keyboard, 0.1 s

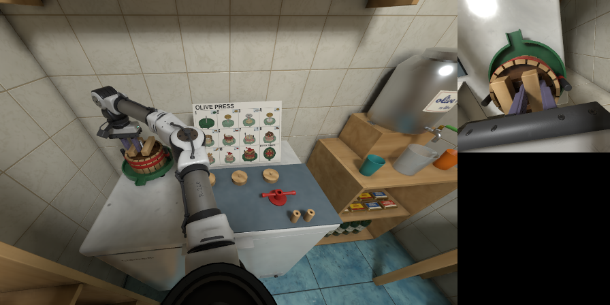R -411 422 511, 1 100 -1, -100 1 -9, 25. Base. Head -8 41. Camera 553, 0 65 76, 100 0 0

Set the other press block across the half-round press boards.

> z13
